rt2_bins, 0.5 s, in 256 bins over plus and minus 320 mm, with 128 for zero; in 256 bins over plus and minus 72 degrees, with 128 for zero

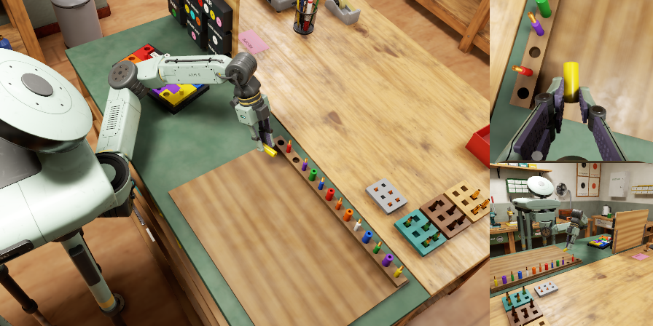R 682 -47 997, 11 -39 -91, -97 -26 0, 19. Base. Camera 130 -726 2079, 35 48 -81, 84 -54 4

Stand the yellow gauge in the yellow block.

0 131 111 133 152 132 59 233 128 128 128
